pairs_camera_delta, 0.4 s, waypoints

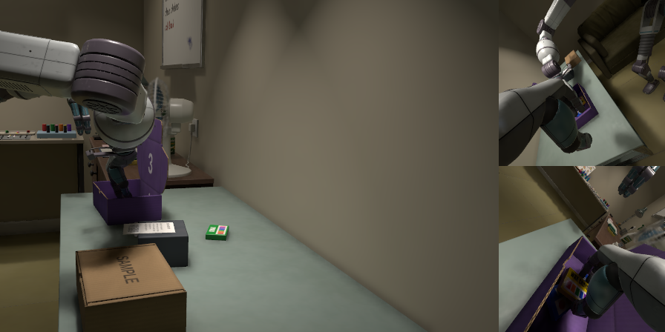R -385 98 1436, 17 94 31, -47 -19 86, 52, tips 22 20 153, 30 94 155, 5 92 154. L -571 -130 1576, 8 97 23, -41 -18 89, 50, tips 21 -23 153, 29 -93 155, 6 -93 154. Base. Camera 416, 4 -98 -18

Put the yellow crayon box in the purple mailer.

R: position x=+1 y=-10 z=-2 rotation rx=-0.2 ry=+0.0 rz=+0.1 grip=+3 thumb thumb_x=+0 thumb_y=-2 thumb_z=+0 index index_x=+0 index_y=+2 index_z=+0 middle middle_x=+0 middle_y=+2 middle_z=+0 | L: position x=+0 y=+0 z=+0 grip=-1 thumb thumb_x=+0 thumb_y=+0 thumb_z=+0 index index_x=+0 index_y=+0 index_z=+0 middle middle_x=+0 middle_y=+0 middle_z=+0 | base forward=+0 left=+0 turn_left=+0.0
